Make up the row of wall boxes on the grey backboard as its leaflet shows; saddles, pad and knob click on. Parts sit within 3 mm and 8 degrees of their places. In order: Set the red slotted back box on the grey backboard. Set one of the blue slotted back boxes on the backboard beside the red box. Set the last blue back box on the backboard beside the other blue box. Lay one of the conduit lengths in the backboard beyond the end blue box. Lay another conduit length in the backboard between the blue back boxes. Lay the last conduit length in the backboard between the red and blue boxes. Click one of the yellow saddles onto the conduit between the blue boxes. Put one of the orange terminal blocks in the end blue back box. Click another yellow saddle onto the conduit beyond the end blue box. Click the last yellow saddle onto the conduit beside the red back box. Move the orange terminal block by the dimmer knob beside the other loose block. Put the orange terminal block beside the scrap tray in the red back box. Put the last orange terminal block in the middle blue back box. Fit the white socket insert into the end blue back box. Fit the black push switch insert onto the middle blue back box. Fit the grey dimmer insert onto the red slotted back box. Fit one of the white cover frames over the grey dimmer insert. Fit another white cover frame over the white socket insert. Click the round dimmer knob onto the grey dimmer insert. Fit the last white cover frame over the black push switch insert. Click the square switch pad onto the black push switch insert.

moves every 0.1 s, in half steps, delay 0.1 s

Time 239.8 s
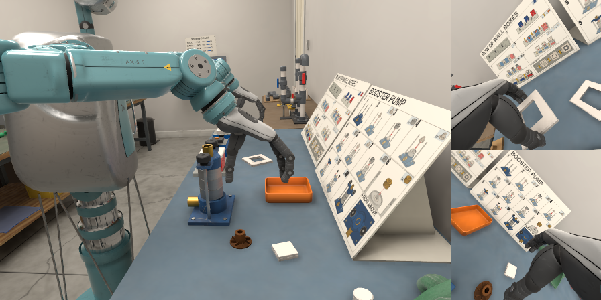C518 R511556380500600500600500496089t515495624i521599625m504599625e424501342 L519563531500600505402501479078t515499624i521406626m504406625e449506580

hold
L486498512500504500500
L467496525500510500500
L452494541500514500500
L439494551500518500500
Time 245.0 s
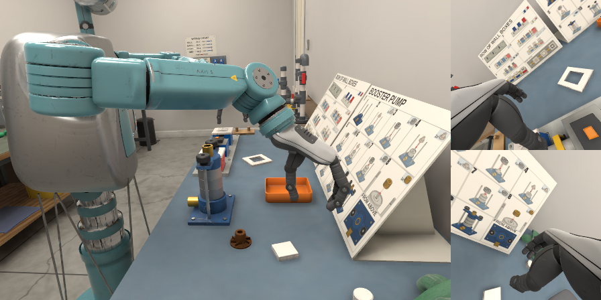C518 R537565365499600500584501446047t515515624i521577626m504577625e450505351 L505562530500600505401500487089t515505624i521401625m504401625e442506587

R535522434498538499500i500498500m500499500 L552496413500478500500
R526522429500538497500t500506499i500495499m500498499 L552496413501480498500
R520522427501538498500t500501500i500499500m500499500 L550494415501480498500e555498400
R516524429500536500500i500501500 L546494424501482498500e542496406
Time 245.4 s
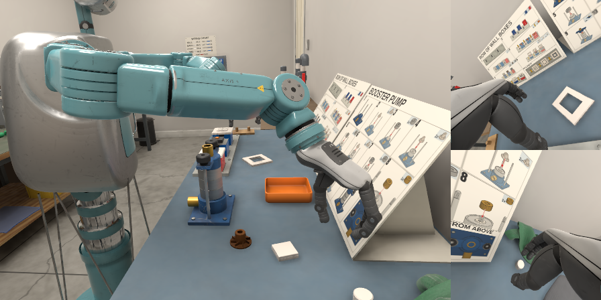C518 R543569353500600500569500427040t515519624i521573625m504575625e455507354 L515562514499600505403500474089t515505624i521401625m504401625e453507572

R514530434498536499500m500501500 L537496438500484497500e532498418
R510538449498532499500e533514526 L528498453498488499500
R505542468497526500500e530514527 L521498468500492500500
R503536484498520499500 L512498482
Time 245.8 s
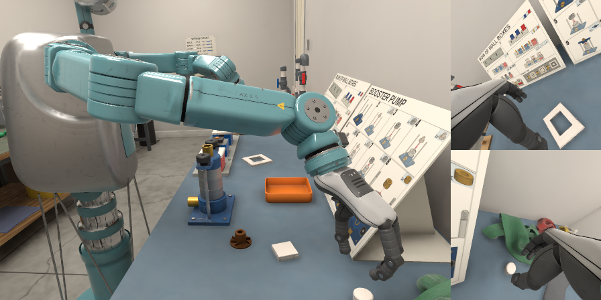C518 R546577340500600500547500412042t515518624i521575625m504576625e463510360 L523561501498600505407500463089t515505624i521401625m504401625e461506552

R501532493498516499500 L503502493
R501522498500510500500 L501500498498500499500
R502514501
R500508500
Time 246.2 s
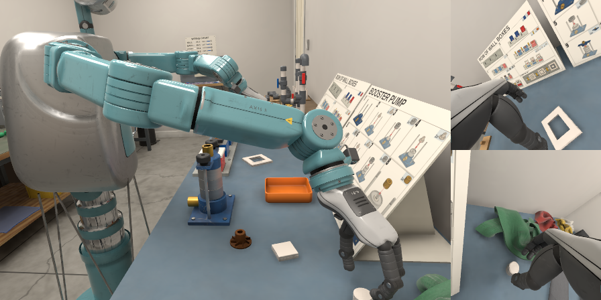C518 R546582339500600500540500408042t515518624i521575625m504576625e465513363 L523561500498600505407500463089t515505624i521401625m504401625e461506551

R500506500
hold
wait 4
R498500499
R497500500
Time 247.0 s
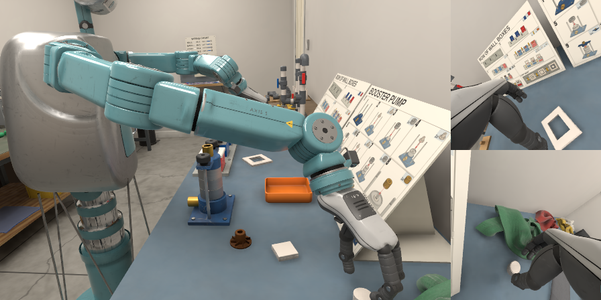C518 R546583339500600500540500408042t515518624i521575625m504576625e465513363 L523561500499600505407500463089t515505624i521401625m504401625e461506551

hold
R500500500
hold
hold
R500514500
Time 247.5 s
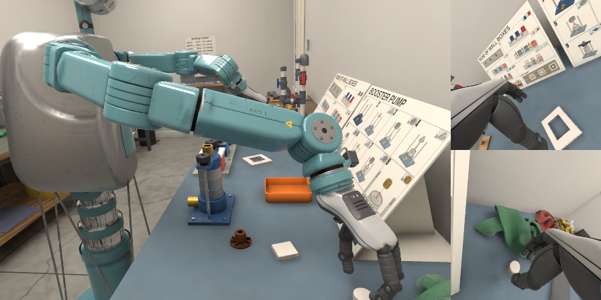C518 R546583339500600500540500408042t515518624i521575625m504576625e465513363 L523561500499600505407500463089t515505624i521401625m504401625e461506551

R503528500
R503532500
R500526500t500503500i500497500m500498501
R500516500t500506500i500495500m500496501
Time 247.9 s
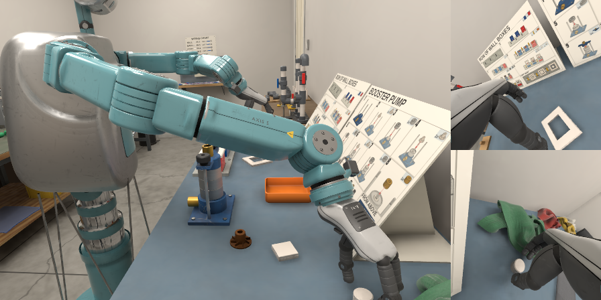C518 R546589339500600500540500408042t515518624i521575625m504576625e467516365 L523561500499600505407500463089t515505624i521401625m504401625e461506551

R500510500i500495500m500496500
R500506500t500505500i500495500m500494500
Rt500504500i500495500m500494500
Rt500504500i500495500m500495500
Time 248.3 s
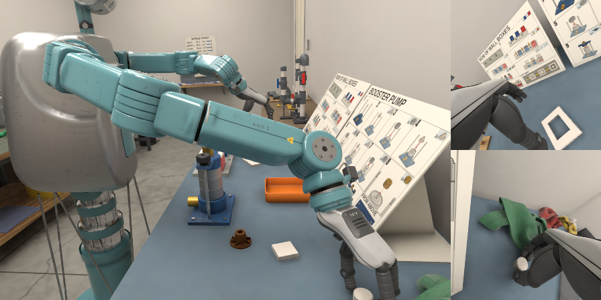C518 R546590339500600500540500408029t515525624i521568625m504569626e467516366 L523561500499600505407500463089t515505624i521401625m504401625e461506551

Rt500504500i500495500m500494500
Rt500505500i500495500m500494500
Rt500499500i500500499m500495500
Rm500494500
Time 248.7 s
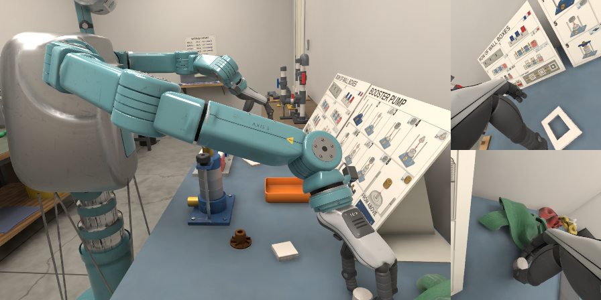C518 R546590339500600500540500408023t515526625i521565626m504563626e467516366 L523561500499600505407500463089t515505624i521401625m504401625e461506551

Rt501513497i500491498m500497499
Rt502525492i499484496m500495497
Rt501523493i499487497
Rt502522493i499486496m500495497
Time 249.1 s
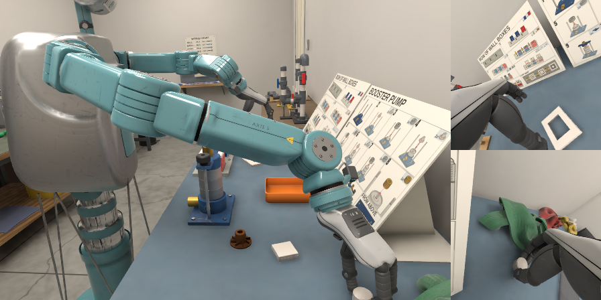C518 R546590339500600500540500408020t515528624i521565626m504562625e467516366 L523561500499600505407500463089t515505624i521401625m504401625e461506551

Rt502523493i499484495m501493497
Ri500483494
Rt502524492
Rt503524492i499482494m500493497
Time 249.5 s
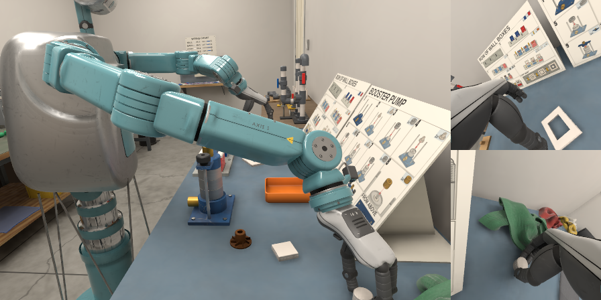C518 R546590339500600500540500408019t515529624i522564625m504562625e467516366 L523561500499600505407500463089t515505624i521401625m504401625e461506551

Rt503525491
Rm500492497
Rt503526491i499482493
R500498500i499481493
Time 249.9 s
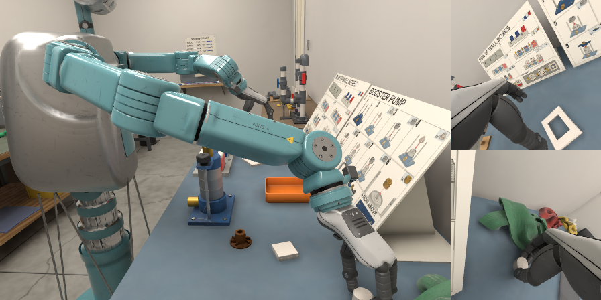C518 R546590339500600500540500408019t515529624i521564626m504562625e467516366 L523561500499600505407500463089t515505624i521401625m504401625e461506551

R499480502500498500500t503527490i499480492
R499458504500496500500
R492438517500492500500t504528489m501492496
R485428534500486500500t504529489i499480492
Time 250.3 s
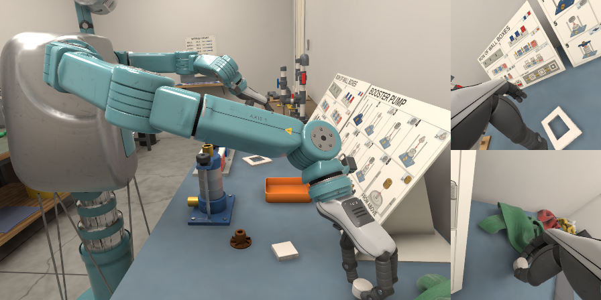C518 R545583340500600500543500410019t515529624i521564625m504562625e464513362 L523561500499600505407500463089t515505624i521401625m504401625e461506551

R475430557500484500500t504530488i499479492m501491496
R468436575500482500500
R462438585502482501500
R461440590502482501500e471474479
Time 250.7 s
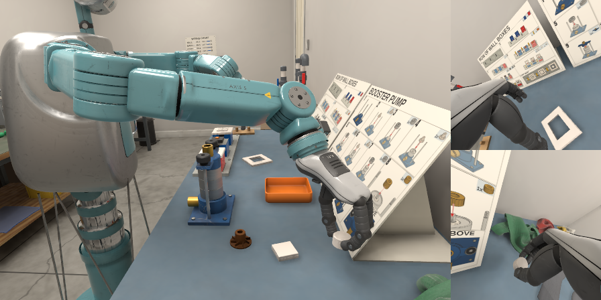C518 R539568355501600500554499416019t515529624i523564625m504562625e456507355 L523561500498600505407500463089t515505624i521401625m504401625e461506551

R460448591502480501500
R459458595502480501500
R457468599500480503500
R456478603500482503500
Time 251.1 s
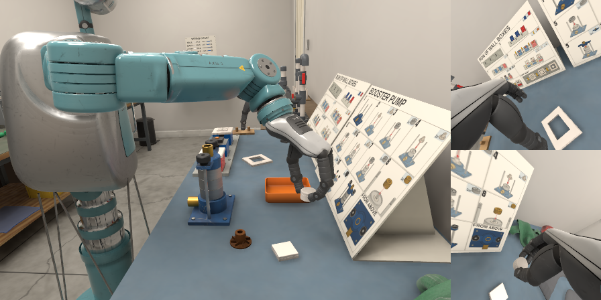C518 R530559374501600500565499424019t515529624i523564625m504562625e452504352 L523561500498600505407500463089t515505624i521401625m504401625e461506551

R456488606502482501500
R456496606502480501500
R455502605502480501500e526496516
R455502605502480501500t504530488i497478491
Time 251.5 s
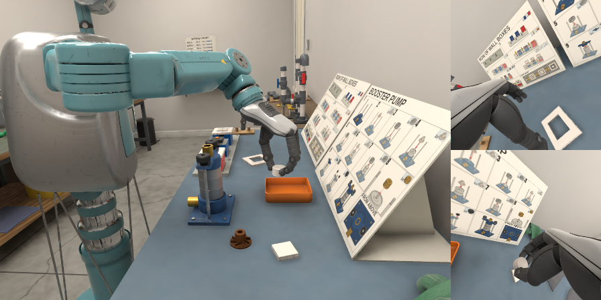C518 R521557396501600500575500434019t515529624i523564625m504562625e456504355 L523561500499600505407500463089t515505624i521401625m504401625e461506551

R455500605502482501500
R455500605500482503500
R455502605499480502500
R455500605500480500500
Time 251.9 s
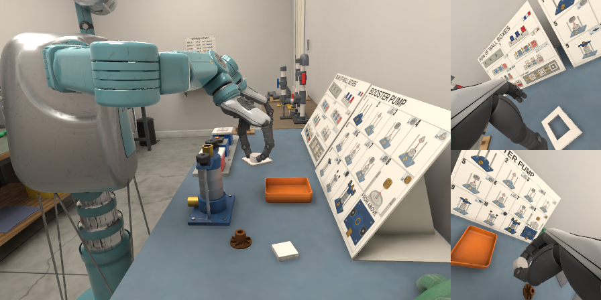C518 R512557415500600500583500444019t516529624i519564625m504562625e463504360 L523561500499600505407500463089t515505624i521401625m504401625e461506551

R455500605502482501500t503527490i501479493m500493498e557504564
R455500605502482501500t502521493i501483494m500495498e558502572
R455500605500480500500e557492582
R455502605500480500500e557474589
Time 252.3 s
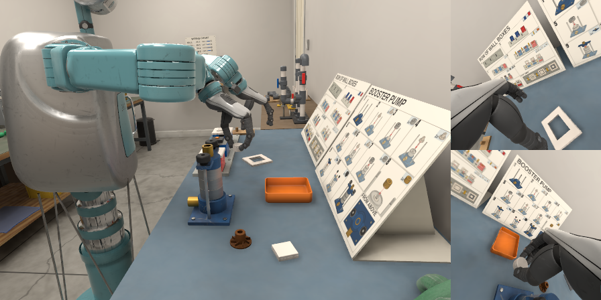C518 R501557440501600500591500458019t516529624i521565625m504562625e478505378 L523561500498600505407500463089t515505624i521401625m504401625e461506551

R456500603502482501500t501522493e549454601
R456500603502482501500e541444612
R455498605502480501500t502525491i500481493e530438616
R454500602500480500500t502528490i500479492m500494498e521452614
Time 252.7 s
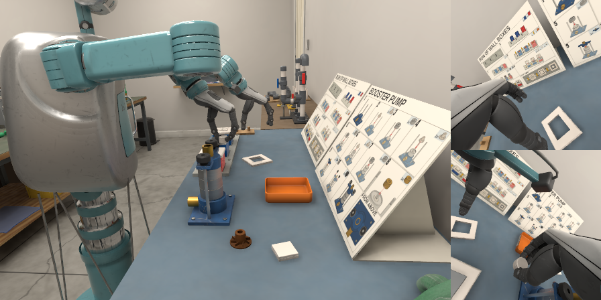C518 R493557459500600500595500469019t516528624i521564625m504562625e486498395 L523561500499600505407500463089t515505624i521401625m504401625e461506551

R460502594500482500500t503531488i499478491m501492497e511474604
R464508584499484502500t503530488e502476597
R471520564502486501500e498486573
R481534543502488501500i498478491e499508546
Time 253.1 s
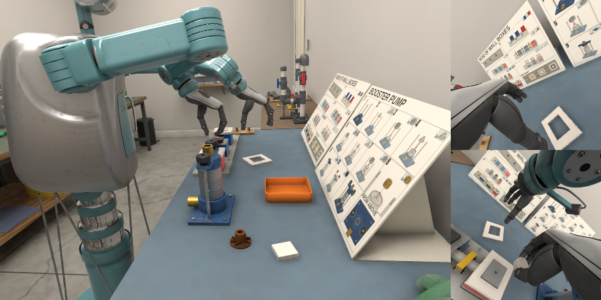C518 R484559480500600500598500482019t515529624i522564625m504562625e488489422 L523561500499600505407500463089t515505624i521401625m504401625e461506551

R490540522502492501500e502522522
R495536509500494500500
R499526504
R502514501
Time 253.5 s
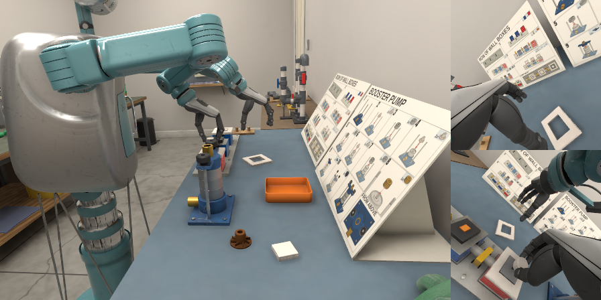C518 R483567483500600500599500487019t515529624i521564625m504562625e489493426 L523561500499600505407500463089t515505624i521401625m504401625e461506551

R501506498
hold
hold
R500500500
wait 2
R500508500503500500500
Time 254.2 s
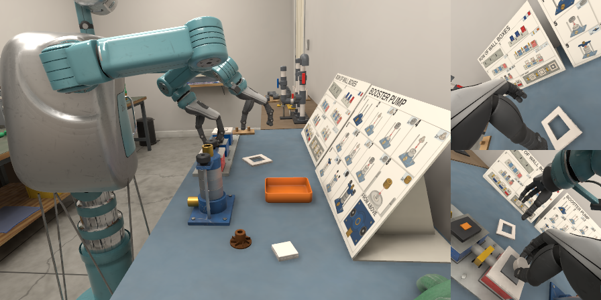C518 R483567483500600500599500487019t515529624i521564625m504562625e489494425 L523561500499600505407500463089t515505624i521401625m504401625e461506551

R499514502504500501500
R499518502504500501500
R500516500504500501500
R500514500
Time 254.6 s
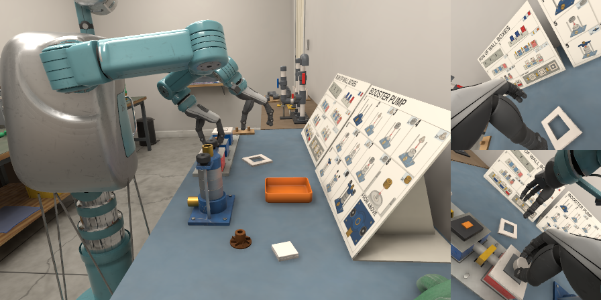C518 R483571483500600503599501487019t515529624i521564625m504562625e489497425 L523561500499600505407500463089t515505624i521401625m504401625e461506551

R498512499
R500512500
R500516500500498500500
R500520500
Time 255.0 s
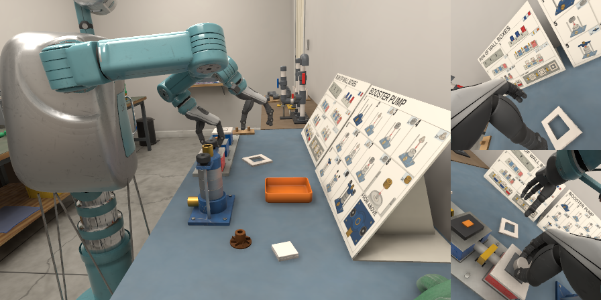C518 R483572483500600504599501487019t515528624i520563625m504562625e489497425 L523561500499600505407500463089t515505624i521401625m504401625e461506551

R498522499
R498524499t504531488i500480493m500491496
R498526499
hold
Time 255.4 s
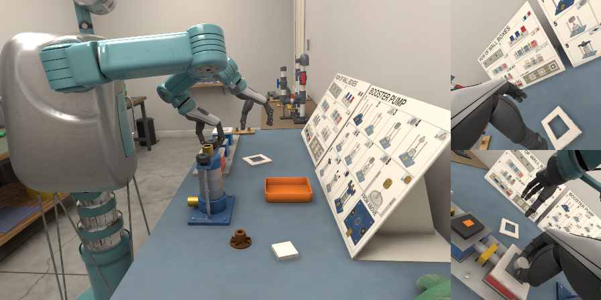C518 R483572483501600504599500487018t515528624i522563625m504561624e489498424 L523561500499600505407500463089t515505624i521401625m504401625e461506551

hold
hold
R498522499
R498524499
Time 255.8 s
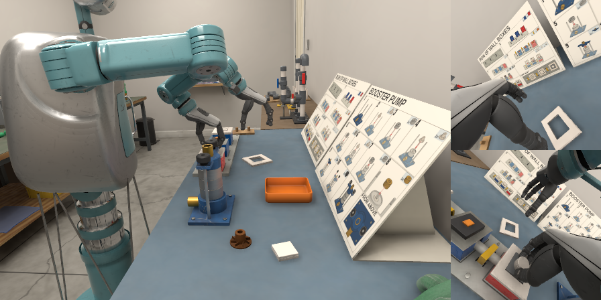C518 R483573483501600504599500487018t515528624i523562625m504561624e489498424 L523561500499600505407500463089t515505624i521401625m504401625e461507551

hold
R498526499
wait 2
R500518497
R498510499t503524492i498486495m501494498
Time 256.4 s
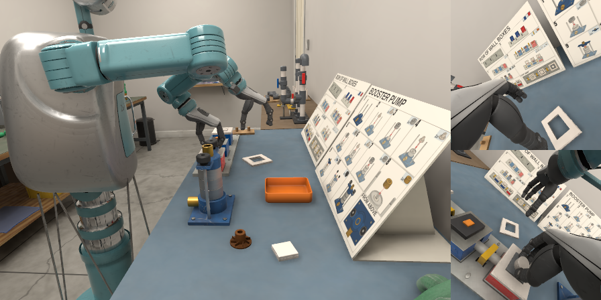C518 R483573483500600505599500487018t514528624i523562625m504561624e489498424 L523561500499600505407501463089t515505624i521401625m504401625e461506551

R498506499t501508498i499495498m500498499
R498504499t500499500i500501500m500501500
R498504499t500499500i500501500m500501500e499494504
Rt500499500i500501500m500502500
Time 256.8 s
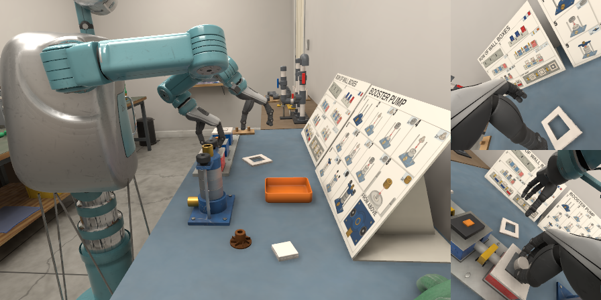C518 R483572483500600504599501488022t515526624i523564625m504562624e489498424 L523561500499600505407500463089t515505624i521401625m504401625e461506551

Rt500498500i500502500m500502500
Rt500495500i500505500m500506500
Rt500493500i499509500m500509501
Rt501496500i499509500
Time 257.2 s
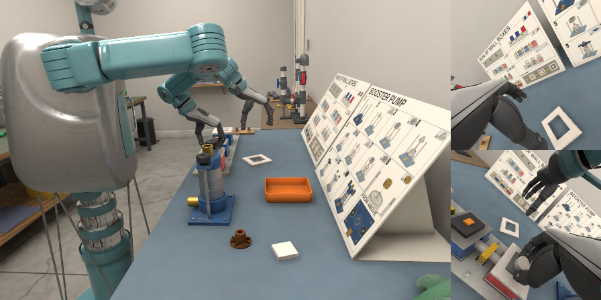C518 R483573483500600504599501488031t514522624i523569625m504568624e489497425 L523561500499600505407500463089t515505624i521401625m504401625e461506551

Ri498508500
Ri498502500
Ri499499500m501503501
Ri500497500
hold
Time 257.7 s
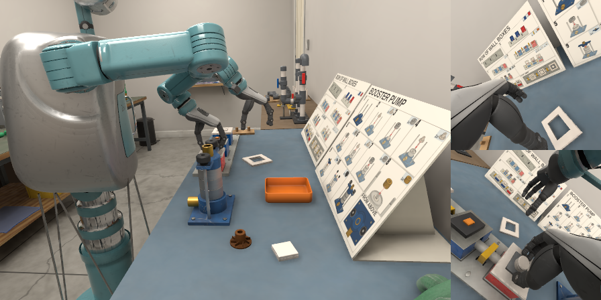C518 R482573483500600504599501488037t515520624i521574625m504572625e489497425 L523561500499600505407500463089t515505624i521401625m504401625e461506551

R503502500m500503501
hold
Rm500502501
Rm500499500
hold
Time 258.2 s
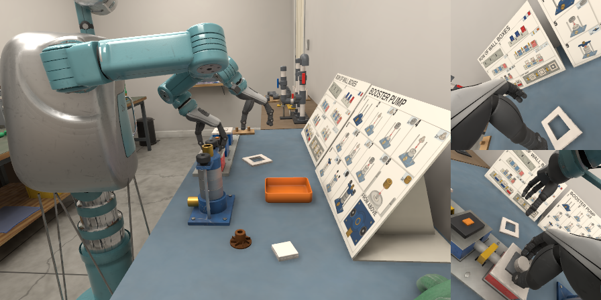C518 R483573483500600504599501488038t515520624i521573625m504574626e489498425 L523561500499600505407500463089t515505624i521401625m504401625e461506551

hold
R499492502
R499484502497502500500
R499480502496502499500
R499480504
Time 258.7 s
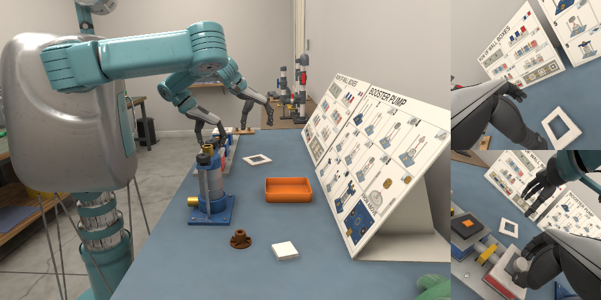C518 R483570483500600502599501487037t515520624i521573625m504573625e489496425 L523561500499600505407500463089t515505624i521401625m504401625e461506551

R500482503497500500500
R500486503497500500500
R499490502
R500494500498500499500
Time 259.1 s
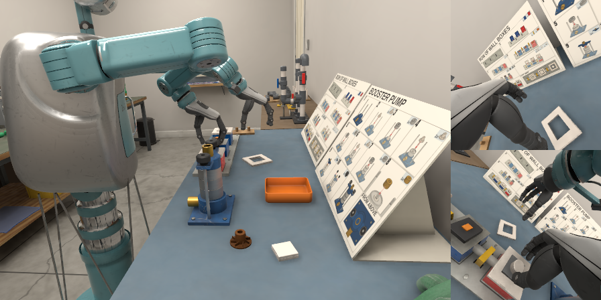C518 R483567484500600501599500487037t515520624i521573625m504573625e489494426 L523561500499600505407500463089t515505624i521401625m504401625e461506551

hold
R500500500
Rt500502500i500499500m500497500
Rt500505500i500496500m500495500
Rm500495500
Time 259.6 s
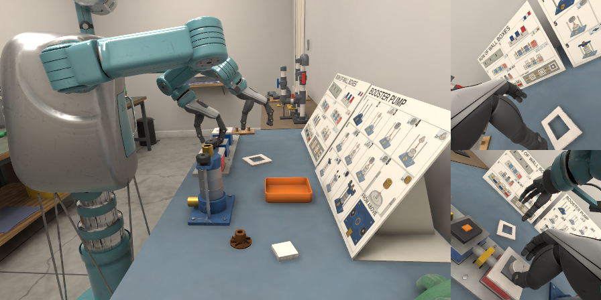C518 R483567484500600500599500487034t515522624i521572625m504571625e489494426 L523561500499600505407500463089t515505624i521401625m504401625e461506551

Rt500504500i500496500m500495500
Rt500504500i500496500m500495500
Rm500495500
Rt500504500i500497500m500495500
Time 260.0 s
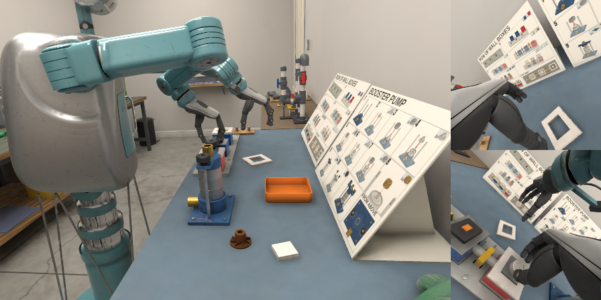C518 R483567484500600500599500487025t515527624i521567625m504566626e489494426 L523561500499600505407500463089t515505624i521401625m504401625e461506551

Rt500504500i500496500m500495500
Rt500504500m500495500
Rt500504500i500496500m500495500
Rt499504500i500496500m500494499
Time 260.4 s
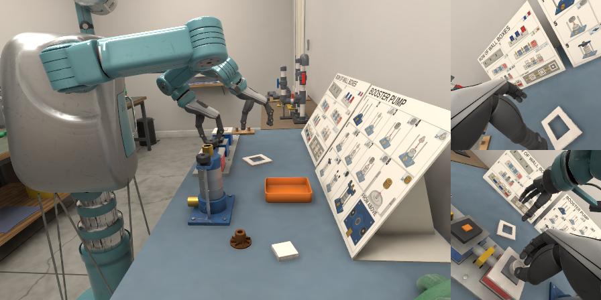C518 R483567484500600500599500487015t516531624i521563625m505560626e489494426 L523561500499600505407500463089t515505624i521401625m504401625e461506551

Rt499504500i500496500m500494499
Rt500504500i500496500m500495500
Rt500504500i500496500m500496500
Rt500504500i500496500m500497500
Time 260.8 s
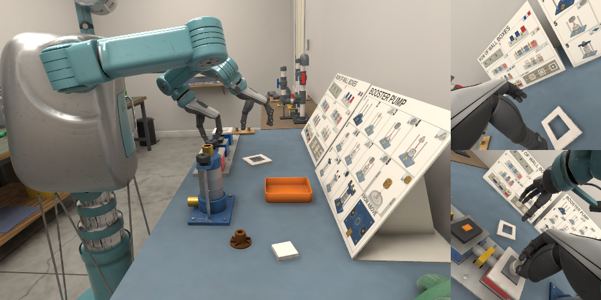C518 R483567484500600500599500487004t515536624i521558625m505553625e489494426 L523561500499600505407500463089t515505624i521401625m504401625e461506551

Rt500504500i500496500
Rt500504500i500496500
R500504500t500505500i500496500
R500508500t500502499i500499499
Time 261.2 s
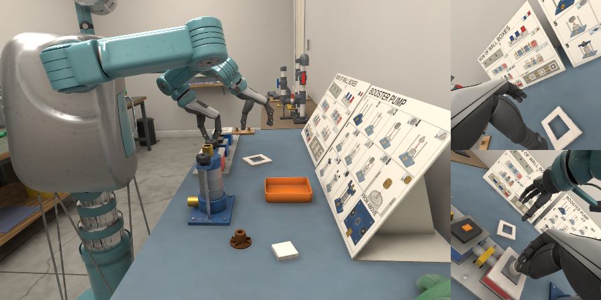C518 R483567484500600500599500487000t515540624i521554625m505551625e489494426 L523561500499600505407500463089t515505624i521401625m504401625e461506551

R500510500t501512496i499493497m500496498
R500512500t502522490i498486493m500492496
R500512500t503524489i498484493m500491496
R501516498t504527486i499482491m501491495
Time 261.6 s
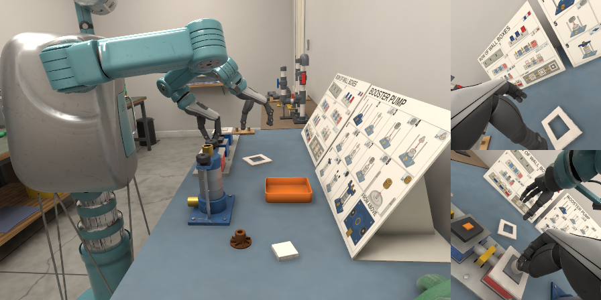C518 R482568484500600501599500487000t514544623i519552624m504548624e489495427 L523561500499600505407500463089t515505624i521401625m504401625e461506551

R503520497
R501524496
hold
hold
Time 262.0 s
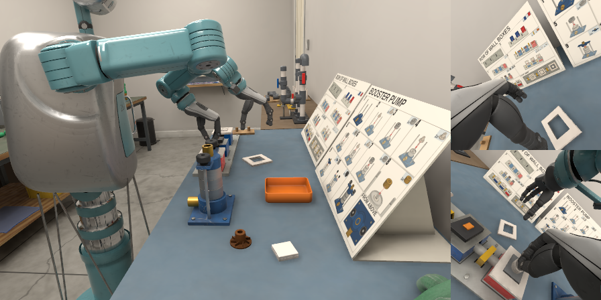C518 R482569484501600501599499487000t516544623i521551624m507548623e489496426 L523561500499600505407501463089t515505624i521401625m504401625e461506551

Rm498493496
hold
hold
R504514498
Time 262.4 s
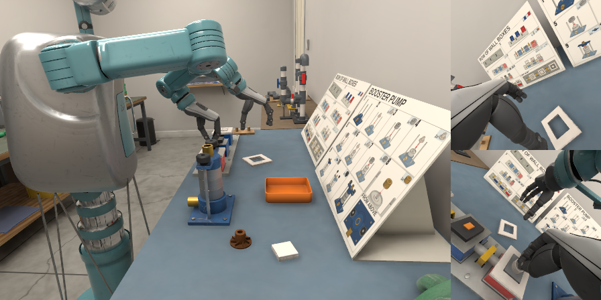C518 R482569484501600501599500487000t515545623i521551624m505547623e489496426 L523561500499600505407500463089t515505624i521401625m504401625e461507551

R503506497
R503498497
R503490500
R503488500e498484499
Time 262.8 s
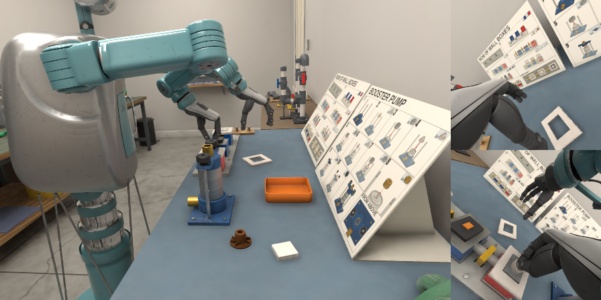C518 R483568484500600500599500487000t515545623i521552624m505547623e489495426 L523561500499600505407500463089t515505624i521401625m504401625e461507551

R500490500
hold
R500498500
hold
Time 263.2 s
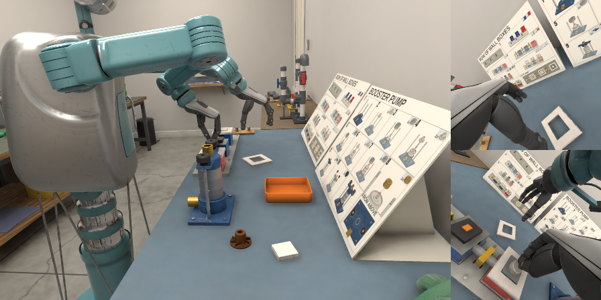C518 R483567484500600500599500487000t515545623i521552624m505547623e488493426 L523561500499600505407500463089t515505624i521401625m504401625e461506551

hold
Rt504522489i499484493m500494497
R500490500500498500500t503516492i500490496m499500499 L495496509
R502472501500494500500t500489502i502514504m499522505 L489490527500502500500
R509462505500492500500t500457503i502536503m497545504 L480482551
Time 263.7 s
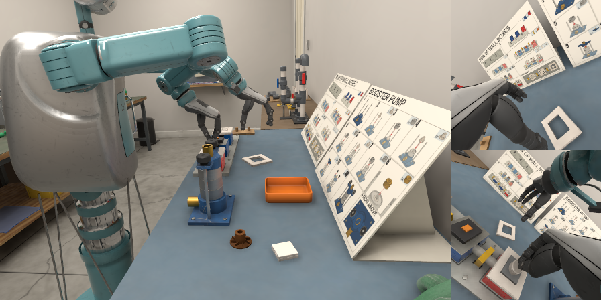C518 R483565484500600500599500488000t515546622i521553625m503548624e488492425 L522560502499600505407500463089t515505624i521401625m504401625e461506554

R521466509498490499500t499448502i502544501m497550502 L471474571498504499500
R536484513497488500500t500455499i499538497m501534498 L464468584498506499500
R549504519497484500500t500477497m502517497 L462466592499508502500e454478596
R564522526498480499500t501492498m503506498 L459464595499508502500e445476594
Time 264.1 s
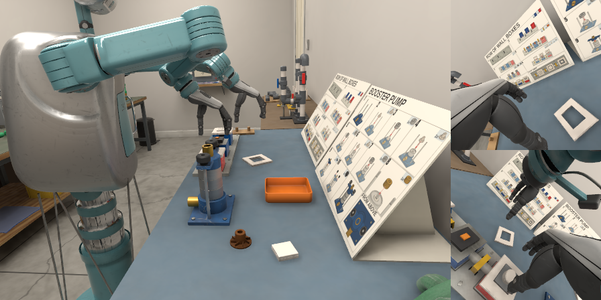C518 R487559485500600499600500494081t514499626i523594627m501596627e488489423 L517555514500600504406501466089t515505624i521401625m504401625e456504567

R577536531498476499500m501502499 L458464597497506500500e435480594
R588542535498474499500e503522500 L457464599497506500500e427484588
R591544534498472499500i500499500e502524504 L458464600499506502500e422484581
R586546533498472499500t500501500e502528510 L460462598499508502500
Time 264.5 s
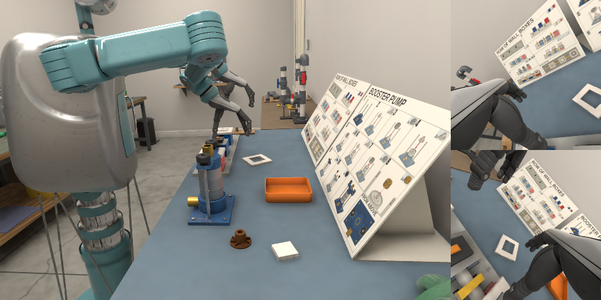C518 R505567492501600497599500513095t515491624i521603625m504602625e489493422 L507547537500600502404501471089t515505624i521401625m504401625e438499591

R580548531498474499500e502534514 L459464595499508502500
R564550526498476499500e500536516 L463466588497506500500
R542552518498480499500e500536513 L467472576497504500500
R522550510501484498500e500532510 L475478560500504500500
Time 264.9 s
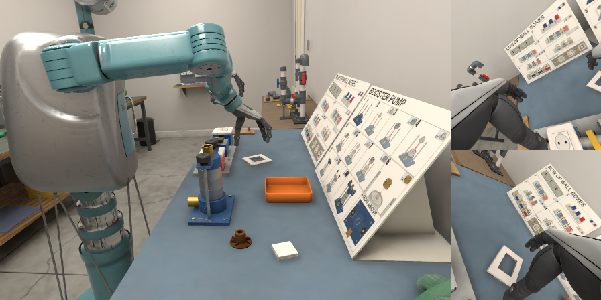C518 R520577498502600495595500531094t515493624i521601625m504602625e489500425 L499539557500600501403500476089t515505624i521401625m504401625e420497603

R509542505501490498500 L483484540
R503530503501494498500 L490490522500502500500
R500520500
R500510500
